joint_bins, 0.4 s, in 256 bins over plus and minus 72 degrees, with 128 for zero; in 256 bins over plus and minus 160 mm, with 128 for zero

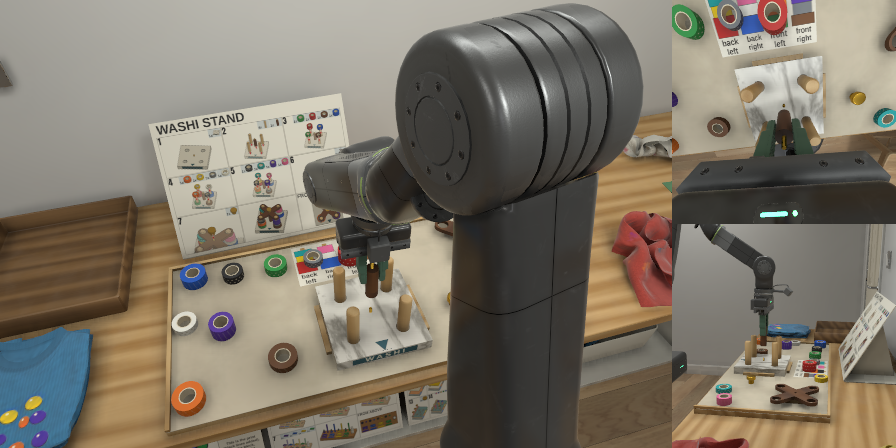R joints -9 29 94 0 57 -167, 503 8 148, 0 0 -100, -6 -100 0, 22. Torso joints 428. Base. Camera 19 176 741, 72 -16 -68, -25 -97 -3

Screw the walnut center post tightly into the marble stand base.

128 133 130 128 121 128 31 128 128 128 128
